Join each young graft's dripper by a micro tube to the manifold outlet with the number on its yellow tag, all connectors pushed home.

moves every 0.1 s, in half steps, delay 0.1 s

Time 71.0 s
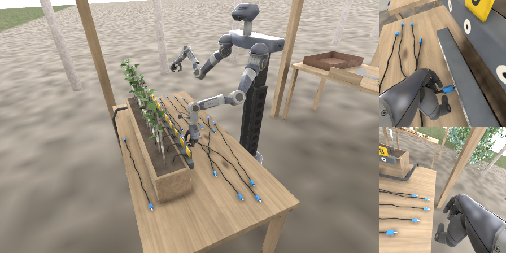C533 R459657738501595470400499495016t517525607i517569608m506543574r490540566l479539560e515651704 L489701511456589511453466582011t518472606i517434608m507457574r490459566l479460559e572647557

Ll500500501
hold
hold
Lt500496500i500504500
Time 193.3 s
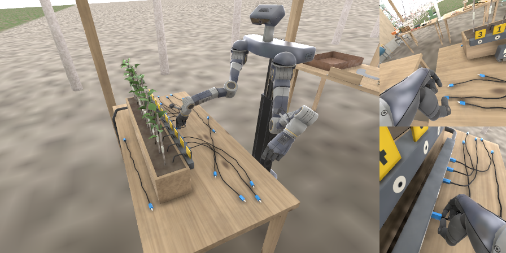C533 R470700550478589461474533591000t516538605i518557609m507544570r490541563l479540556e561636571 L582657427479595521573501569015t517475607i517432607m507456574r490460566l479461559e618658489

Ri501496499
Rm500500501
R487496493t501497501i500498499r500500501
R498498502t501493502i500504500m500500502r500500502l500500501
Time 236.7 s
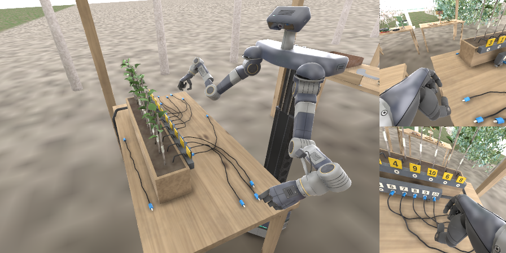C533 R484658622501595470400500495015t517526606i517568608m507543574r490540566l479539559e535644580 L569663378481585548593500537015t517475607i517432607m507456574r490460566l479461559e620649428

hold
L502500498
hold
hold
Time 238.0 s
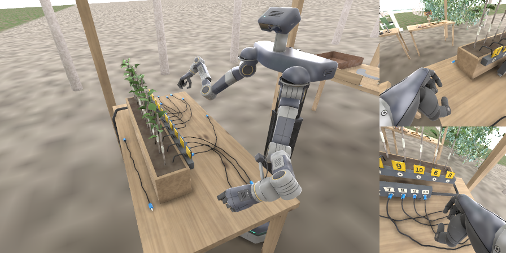C533 R482658635495595471401500516015t517526606i517568608m507543574r490540566l479539559e524645584 L515663378491585551599500517015t517475607i517432607m507456574r490460566l479461559e576649418

B551515441
B548514444
B543512450
B536510458
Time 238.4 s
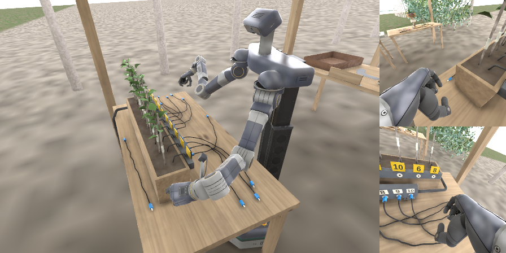C533 R483658644491595472405500531015t517526606i517568608m507543574r490540566l479539559e515645589 L476663386500585552600500501015t517475607i517432607m507456574r490460566l479461559e538649416

B527508469
B516506480
B506503492
hold
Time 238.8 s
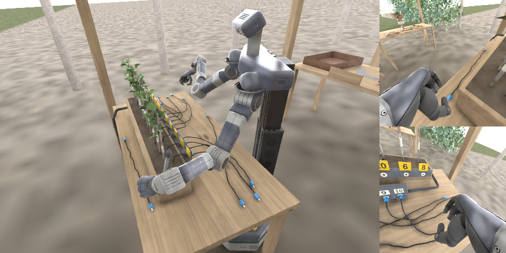C533 R484658650488595472408500539015t517526606i517568608m507543574r490540566l479539559e512645591 L455663394504585552600500493016t517475607i517432607m507456574r490460566l479461559e524649417

hold
hold
hold
hold
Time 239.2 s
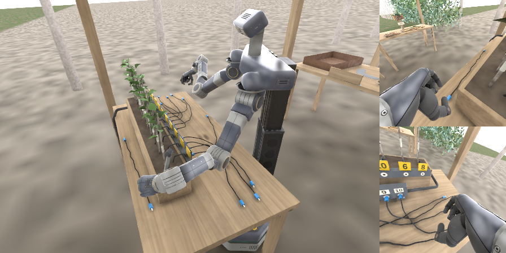C533 R485658650488595472408500539015t517526606i517568608m507543574r490540566l479539559e513645591 L456663393503585552600500493016t517475607i517432607m507456574r490460566l479461559e524649417

hold
hold
hold
L504498501
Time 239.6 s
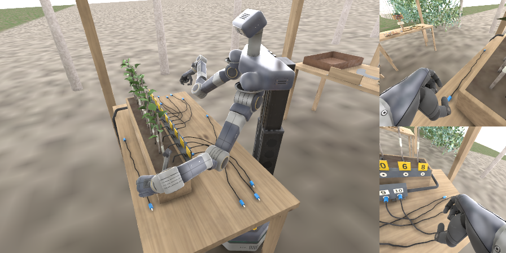C533 R485658650488595472408500539015t517526606i517568608m507543574r490540566l479539559e512645591 L456663393504585552600500493016t517475607i517432607m507456574r490460566l479461559e524649417

L500504502t499504500i499496500
L493532505
L485562505t500503500
L480580506
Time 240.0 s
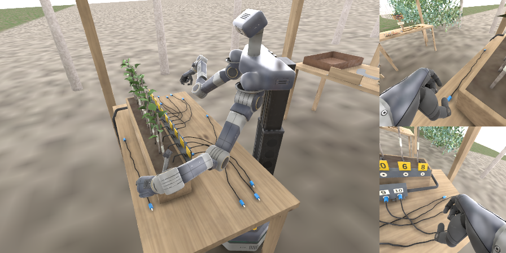C533 R485658650488595472408500539015t517526606i517568608m507543574r490540566l479539559e512645591 L454670394504585552600500493021t516478607i517428607m507456574r490460566l479461559e525651418

L478588508
L480590510
L482586509
L487578506
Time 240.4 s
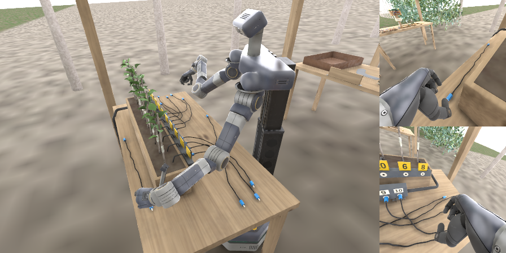C533 R485658650488595472408500539015t517526606i517568608m507543574r490540566l479539559e512645591 L449687396504585552600500493021t517478607i517428607m507456574r490460566l479461559e524652420

L489568504
L495548503
L500526502
L502508500
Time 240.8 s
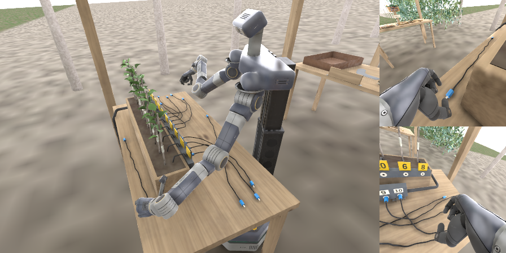C533 R485658650488595472408500539015t517526606i517568608m507543574r490540566l479539559e512645591 L447700396504585552600500493021t517478607i517428607m507456574r490460566l479461559e524652420

L502500500
hold
hold
L494522521
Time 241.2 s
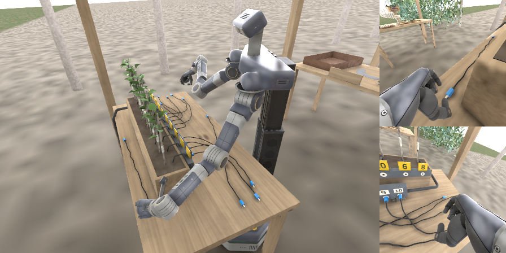C533 R485658650488595472408500539015t517526606i517568608m507543574r490540566l479539559e512645591 L447701396504585552600500493021t517478607i517428607m507456574r490460566l479461559e524652420

L486544540
L491548537
L496538522
L500532510
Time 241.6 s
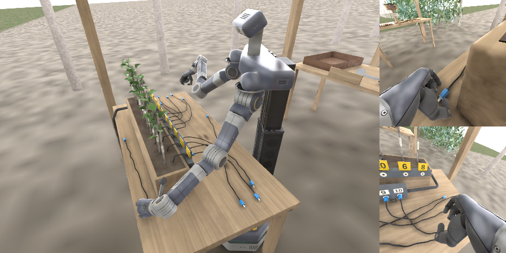C533 R484658650488595472408500539015t517526606i517568608m507543574r490540566l479539559e512645591 L445711403504585552600500493021t517478607i517428607m507456574r490460566l479461559e523654424

L502524502
L502512498
hold
Lt498500500
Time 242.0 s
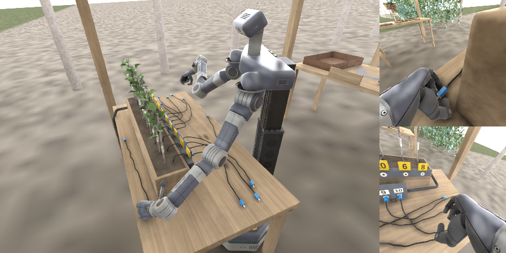C533 R485658650488595472408500539015t517526606i517568608m507543574r490540566l479539559e512645591 L445713403503585552600500493021t518479606i517428607m507456574r490460566l479461559e523653423

Li500500501
Lt498496500i500503501
L504504501t499495500i500504501
L504500501i500504500
Li501505500
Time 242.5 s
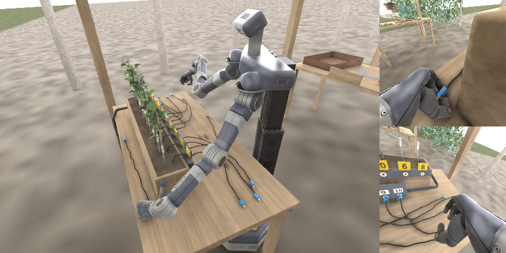C533 R485658650488595472408500539015t517526606i517568608m507543574r490540566l479539559e512645591 L444713403503585552600500493015t518475606i517432607m507456574r490460566l479461559e523653423

Lt500498500i501505500
Lt500498500
Lt499497500i500505500
Lt499497500i500505500
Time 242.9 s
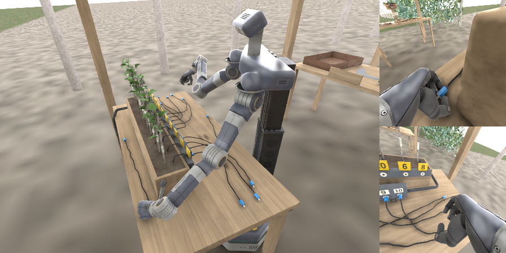C533 R485658650488595472408500539015t517526606i517568608m507543574r490540566l479539559e512645591 L445713403504585552600500493011t518473606i518437608m507456574r490460566l479461559e523653423

Lt499496500
Lt500499499i500501499
Lt500494498i501505497m500500498r500500498l500500498
Lt501489495i502510494m500500497r500500497
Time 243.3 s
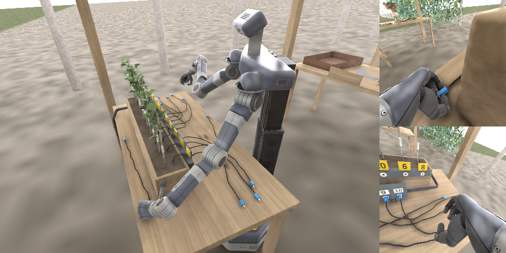C533 R485658650488595472408500539015t517526606i517568608m507543574r490540566l479539559e512645591 L445713403504585552600500493008t518471606i518439607m507456574r490460565l478461559e523653423

L502498498t500492497i501507496l501500497
L502490498t501496499i501505499m500500497r500500497
L505478495t501495499i501506499m500500497r500500497l501499498
L508464489t501497499i501504499m500500497l501499498
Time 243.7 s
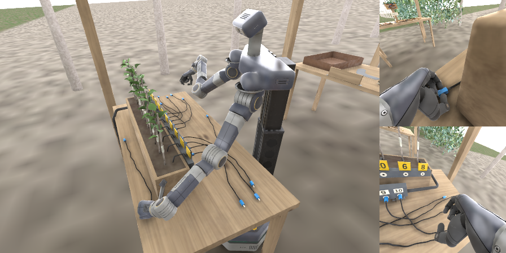C533 R485658650488595472408500539015t517526606i517568608m507543574r490540566l479539559e512645591 L445711403504585552600500493004t518468606i518441607m507456570r490460562l479460556e523653423

L510450482500498502500t500496499i501506498m500500497r500500497l500500498
L513436476499496504500t500496498m500500497l500500498
L516426472500492508500m500500497r500499497l500500498
L516414470500490512500t500495497i501507496m500500497l500499498
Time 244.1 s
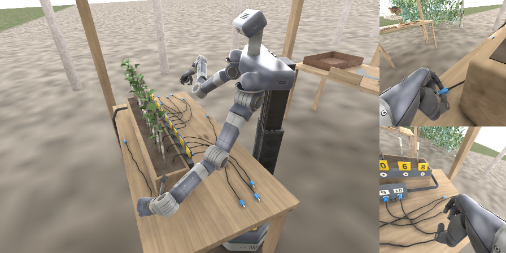C533 R485658650488595472408500539015t517526606i517568608m507543574r490540566l479539559e512645591 L447698398499586551600503497003t518467606i518441608m507456566r491459559l479460553e526655424

L516406469497488514500t500494497i501509495m500500497r499499498l500499498
L518402469497486516500t500495498i501507496m500499498r499499498
L518400471497484516500t500494497i502509495l500499499
L518400471497484516500t501493496r500499499
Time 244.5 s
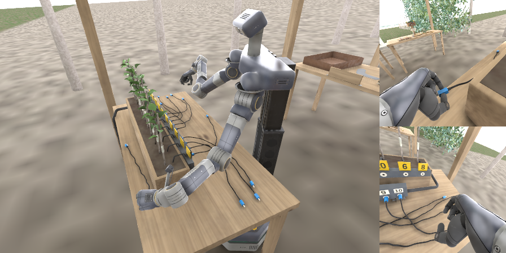C533 R485658650488595472408500539015t517526606i517568608m507543574r490540566l479539559e512645591 L450677391484586548599515507004t518467606i518441608m507455563r490458556l478459551e528658424

L520400471499484518500t501494497m500500499r500498499
L521398474499484518500t501493496i502509495
L521398476497484518500t501491495i502511494r500499500
L521398478497484518500t500495497i501507496
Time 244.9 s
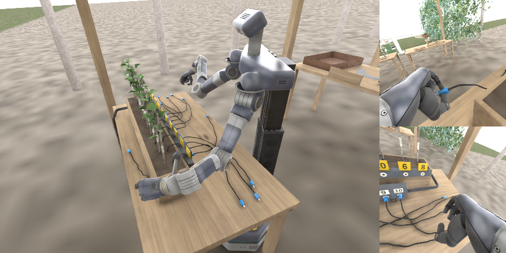C533 R485658650488595472408500539015t517526606i517568608m507543574r490540566l479539559e512645591 L453652384464584542593530520004t518467606i519441608m507455562r490457556l478458551e529657423

L523400478497484516500t500496498i500506497e499488484
L525400478497484516500
L525400478497484518500
L522398480499484518500
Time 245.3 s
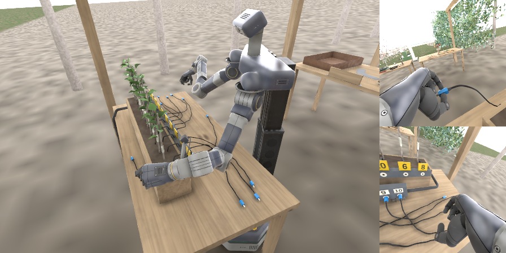C533 R485658650488595472408500539015t517526606i517568608m507543574r490540566l479539559e512645591 L458630379449579534585542531004t518467606i518441608m507455562r490457556l478458551e528654420

L522398480499484518500
L524400480494488519500
L528400483494490521500
L529400485493494523500
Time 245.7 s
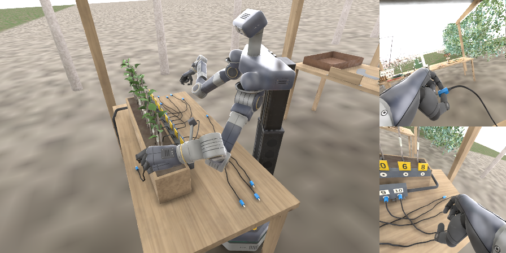C533 R485658650488595472408500539015t517526606i517568608m507543574r490540566l479539559e512645591 L462610375437572527576553536004t518467606i518441608m507455562r490457556l478458551e525648415

L529400487492498523500
L531400488489500524500
L532400490489502526500
L532402492488504528500
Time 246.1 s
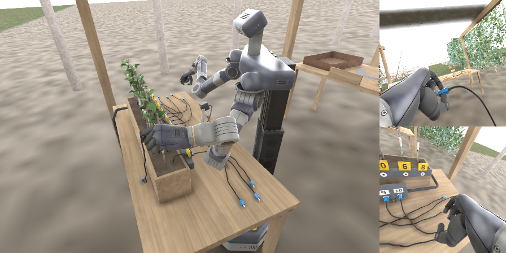C533 R485658650488595472408500539015t517526606i517568608m507543574r490540566l479539559e512645591 L468585372422560521563571531004t518467606i518441608m507455562r490457556l478458551e523639408

L532402490486504528500
L532400490487504526500
L532400492489504526500i501507496
L532406492489502526500t501494497i502508496
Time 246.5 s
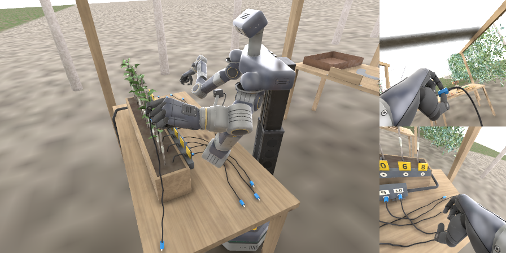C533 R485658650488595472408500539015t517526606i517568608m507543574r490540566l479539559e512645591 L474565370414547519550584522004t518467607i518441608m507455562r490457556l478458551e522628403

L530414492489502524500t501492496i502509495
L522434494492502519500t501491495i502510494
L515458497496502511500t501490494i502512493
L509478498497500506500t501488493i502513492
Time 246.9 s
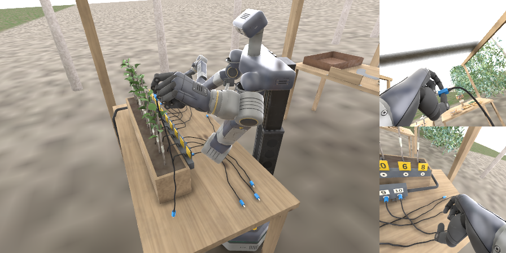C533 R485658650488595472408500539015t517526606i517568608m507543574r490540566l479539559e512645591 L478550368408536518538591516004t518467607i518441608m507455562r490457556l478458551e522620400

hold
hold
Lt501490495i501511494
Lt501494497i500508496
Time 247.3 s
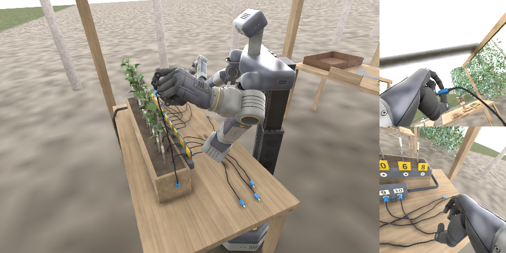C533 R485658650488595472408500539015t517526606i517568608m507543574r490540566l479539559e512645591 L478550368408535517538591516004t517467607i519441608m507455562r490457556l478458551e522620400

Lt501496498i500506497
Lt501496497 B498497502
B493490506
B488483510
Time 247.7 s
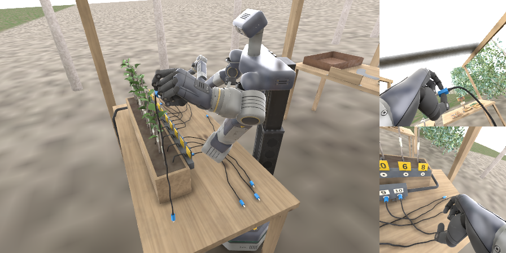C533 R484657650489596473407500538015t517526606i517568608m507543574r490540566l479539559e513645592 L479550367408536517538591516004t518467607i518441608m507455562r490457556l478458551e524620401

L510492510500500502500 B483476514
L512492512 B479470518
B475464521
B472459524
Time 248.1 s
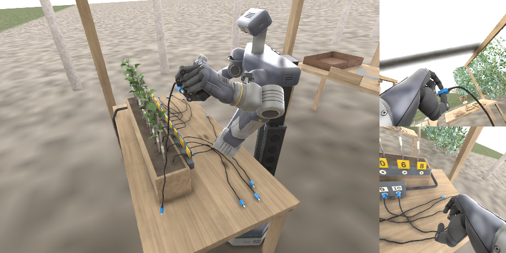C533 R487657659490595472405500532015t517526606i517568608m507543574r490540566l479539559e518644601 L500550377407535511536591518004t518467607i518441608m507455562r490457556l478458551e539620410

B469454527
B467451530
B465447532
B463445533
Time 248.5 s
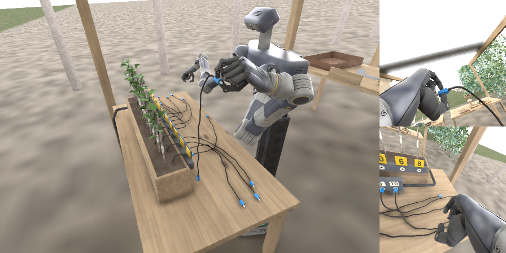C533 R489657669493595471403500524015t517526606i517568608m507543574r490540566l479539559e525645615 L525550389406535503535591521004t518467606i518441608m507455562r490457556l478458551e563620428

B461443534
B461442534
B462442534
B463444534
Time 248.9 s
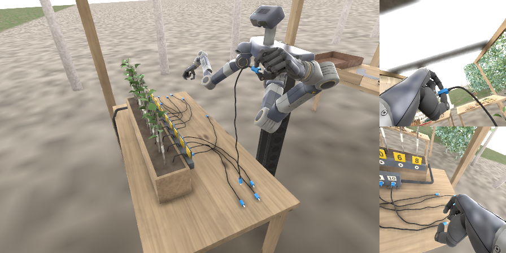C533 R491657686496595470401500513015t517526606i517568608m507543574r490540566l479539559e532645633 L559550412407535492532591525004t518467606i518441608m507455562r490457556l478458551e589620451

B463446533
B465448531
B467451529
B470456526
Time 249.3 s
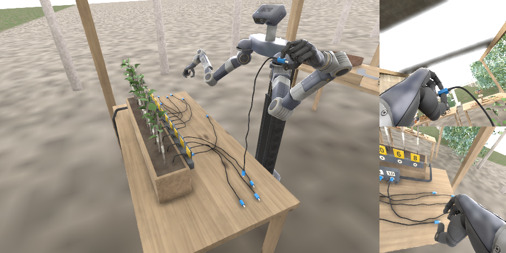C533 R490658698499595470400500503015t517526606i517568608m507543574r490540566l479539559e537645650 L584550432408535483529591528004t518467606i518441608m507455562r490457556l478458551e611620475

B473461523
B477467520
B481473517
B486479513
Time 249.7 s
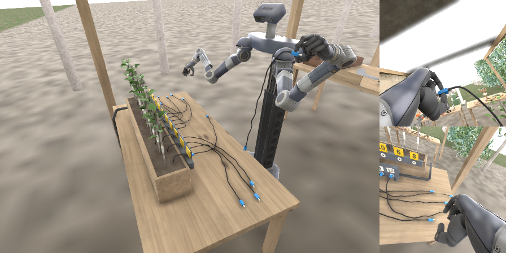C533 R489658706501595470400500498015t517526606i517568608m507543574r490540566l479539559e539645662 L599549446409535478528591530004t518467606i518441608m507455562r490457556l478458551e624620491

B490485509
B495493505
hold
hold
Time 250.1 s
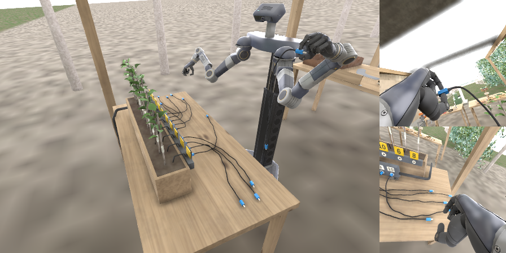C533 R489658708501595470400500496015t517526606i517568608m507543574r490540566l479539559e539645665 L601549449409535477527591530004t518467606i518441608m507455562r490457556l478458551e627620496

hold
hold
hold
hold
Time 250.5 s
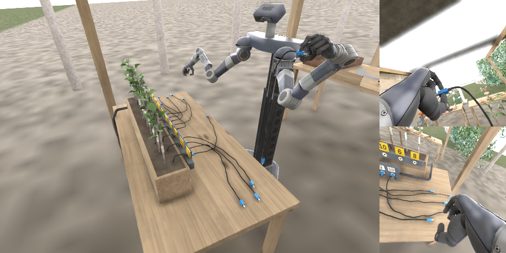C533 R489657707501595470400500496015t517526606i517568608m507543574r490540566l479539559e539645665 L602550448409535477527591530004t518467606i518441608m507455562r490457556l478458551e628620495

hold
hold
hold
L484500530500504500500
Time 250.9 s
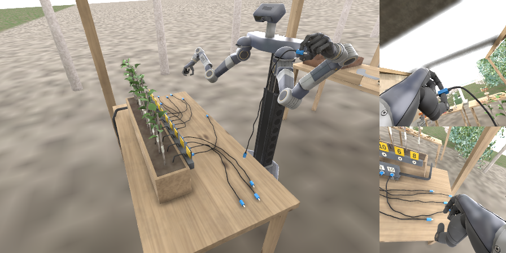C533 R489658707501595470400500496015t517526606i517568608m507543574r490540566l479539559e539645665 L601550448409535477527591530004t518467606i518441608m507455562r490457556l478458551e628620495

L466498561500506502500
L454498581500508502500
L449498586500510500500
L449498586500510500500
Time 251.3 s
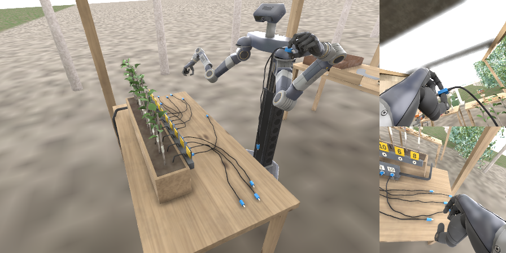C533 R489658707501595470400500496015t517526606i517568608m507543574r490540566l479539559e539645665 L590550466408534483529592528004t518467606i518441608m507455562r490457556l478458551e620625499

L449498586500510502500t501496498
L451500586500510502500
L451498586498510500500
L449498584498510500500
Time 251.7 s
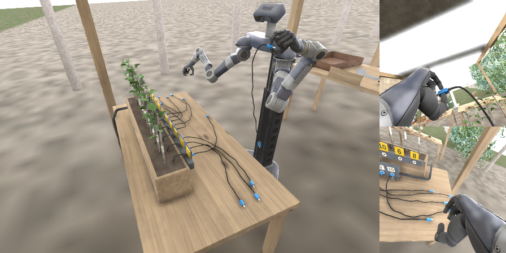C533 R489658707501595470400500496015t517526606i517568608m507543574r490540566l479539559e539645665 L580550483407534488530592526004t518467607i518442608m507455562r490457556l478458551e612629503

L449498584500510502500
L449500584500510502500
L449500586500510500500
L449498584500510500500
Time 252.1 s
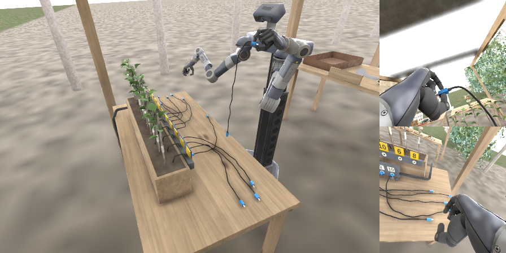C533 R489658707501595470400500496015t517526606i517568608m507543574r490540566l479539559e539645665 L568550501406533495531592523004t518467607i518442608m507455562r490457556l478458551e604631509

L451498584500510502500
L451498584500510502500
L451498584500510502500
L449500584500510500500
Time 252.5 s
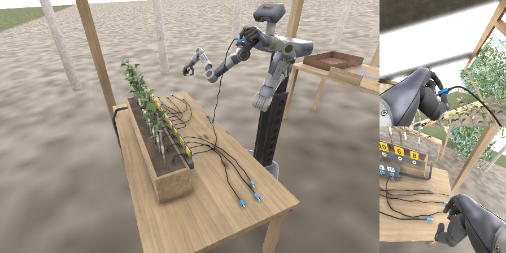C533 R489658707501595470400500496015t517526606i517568608m507543574r490540566l479539559e539645665 L555550523405532502532593520004t518467607i518442608m507455562r490457556l478458551e596632515

L449500584500508500500
L451498584500508502500
L451498582500510502500
L451498582500510502500
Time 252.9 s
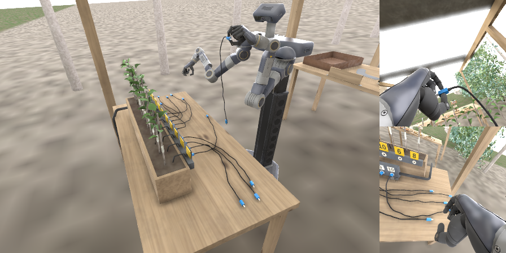C533 R489658707501595470400500496015t517526606i517568608m507543574r490540566l479539559e539645665 L543550541406532509533593518004t518467607i518442608m507455562r490457556l478458551e588632523

L449500582500510502500
L449502582500508502500
L452502580500508502500
L458506578500508500500
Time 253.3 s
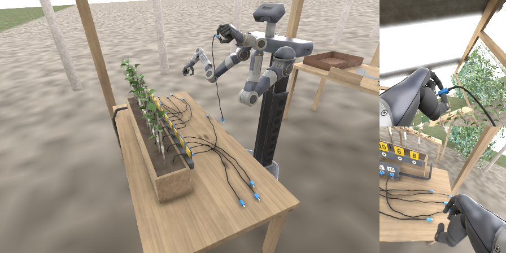C533 R489658707501595470400500496015t517526606i517568608m507543574r490540566l479539559e539645665 L533550558406531514533593516004t518467607i518442608m507455562r490457556l478458551e582633534

L464512570500506500500
L469520563
L475526556500502502500
L483532548
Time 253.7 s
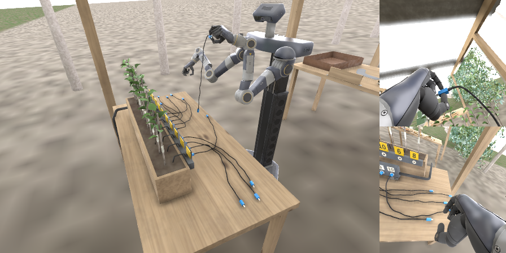C533 R489658707501595470400500496015t517526606i517568608m507543574r490540566l479539559e539645665 L525554573406531517533593514004t518467607i518442608m507455562r490457556l478458551e579637543

L487536536
L497538518502500498500
L504540499
L513540476501500496500
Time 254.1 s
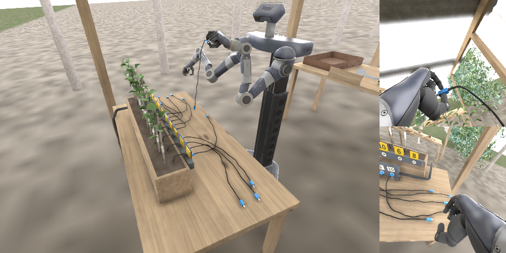C533 R489658708501595470400500496015t517526606i517568608m507543574r490540566l479539559e539645665 L523563578407531517534593515004t518467607i518442608m507455562r490457556l478458551e583645547

L521542455501500496500
L528542440503500494500
L531542433503500493500
L535540425503500493500
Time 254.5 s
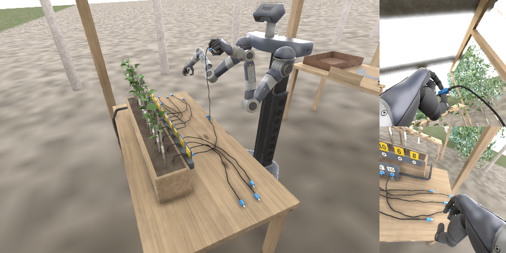C533 R489658707501595470400500496015t517526606i517568608m507543574r490540566l479539559e539645665 L527573566408535517538591516004t518467607i518442608m507455562r490457556l478458551e594654542

L538538422504502491500
L539536416504502489500
L540538410505500487500e556518466
L540540410507500487500e556518472
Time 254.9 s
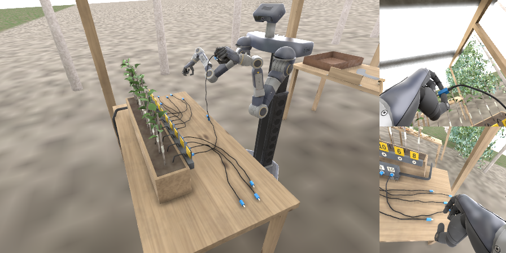C533 R489658707501595470400500496015t517526606i517568608m507543574r490540566l479539559e539645665 L535582548411542519545587519004t518467607i518442608m507455562r490457556l478458551e606660535

L540542412507500487500
L539548416507500485500
L538552420507500483500t500495497
L536554421507500483500
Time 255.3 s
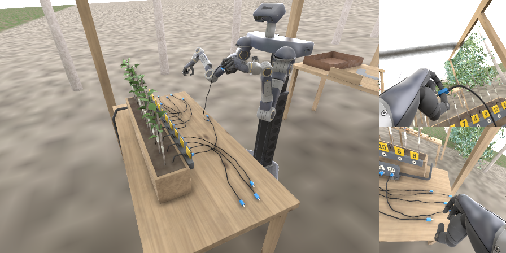C533 R489658707501595470400500496015t517526606i517568608m507543574r490540566l479539559e539645665 L545594527417551522556580524003t518467607i518442608m507455562r490457556l478458551e617663533

L536558421508500481500
L535560423508500481500
L533562425508500481500
L532568429508500479500t501495497
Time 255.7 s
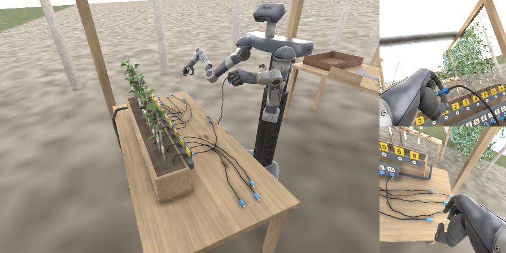C533 R489658707501595470400500496015t517526606i517568608m507543574r490540566l479539559e539645665 L551606512424560525565571528003t518467606i518442608m507455562r490457556l478458551e624665532

L531572435508500477500
L528576438508500477500t501494497i502508496
L526578442508500477500t501492496i502509495
L525580444509500475500t501491495i502510494
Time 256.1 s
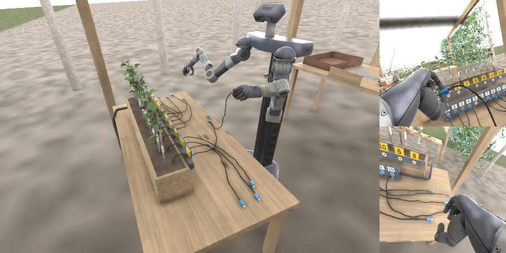C533 R489658707501595470400500496015t517526606i517568608m507543574r490540566l479539559e539645665 L557624498435570529576557532003t519467606i519442608m507455562r490457556l478458551e628666531

L525582444511500476500t501490494i502511493
L524584448511500476500t501488494i502512493
L522588451509500473500t501489494
L521588455510498471500
